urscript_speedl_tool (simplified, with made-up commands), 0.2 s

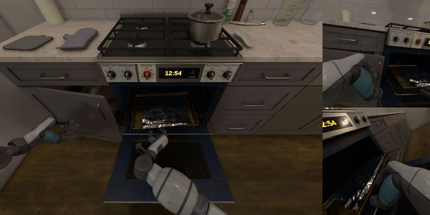R -33 694 412, -25 41 88, 96 0 28, 23, tips 21 28 153, 22 88 154, 9 55 93. L -417 530 317, 61 73 30, 19 23 -95, 23, tips 21 -28 153, 22 -88 155, 9 -54 93. Base. Head 0 49. Camera 1215, 0 75 66, 100 0 0

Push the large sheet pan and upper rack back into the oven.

right: speedl(in_tool([0.041, 0.029, 0.092, 0.00, 0.00, 0.00]), a=5)
right: rq_move(206)
right: set_thumb([0.000, 0.000, 0.000])
right: set_index([0.000, 0.000, 0.000])
right: set_middle([0.000, 0.000, 0.000])
left: speedl(in_tool([0.000, 0.000, 0.000, 0.00, 0.00, 0.00]), a=5)
left: rq_move(206)
left: set_thumb([0.000, 0.000, 0.000])
left: set_index([0.000, 0.000, 0.000])
left: set_middle([0.000, 0.000, 0.000])
set_base([0.000, 0.000, 0.00])
set_head([0.00, 0.00])
